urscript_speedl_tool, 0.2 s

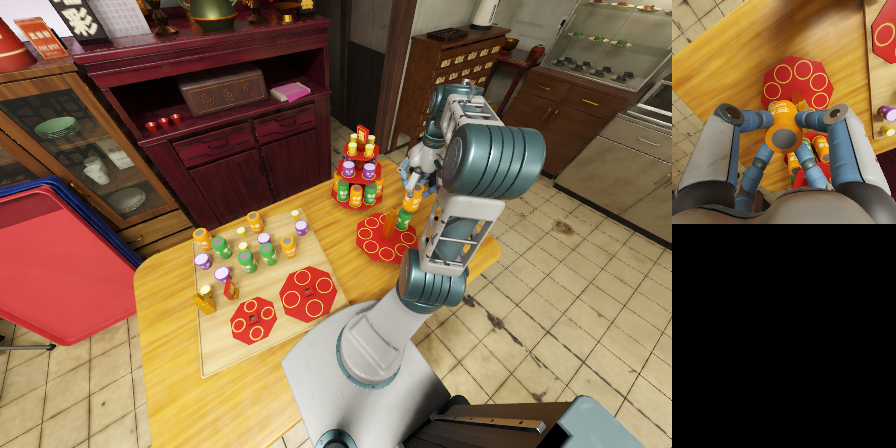R 256 496 549, -1 100 0, -76 0 65, 46, tips 0 -32 157, 32 0 157, 0 33 157, -33 0 157. Base. Camera 1545, 0 78 63, 100 0 0

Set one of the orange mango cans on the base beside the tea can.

speedl(in_tool([-0.072, -0.101, 0.197, 0.00, 0.00, -0.18]), a=5)
rq_move(205)
set_thumb([0.000, 0.000, 0.000])
set_index([0.000, 0.000, 0.000])
set_middle([0.000, 0.000, 0.000])
set_ring([0.000, 0.000, 0.000])
set_base([0.000, 0.000, 0.00])
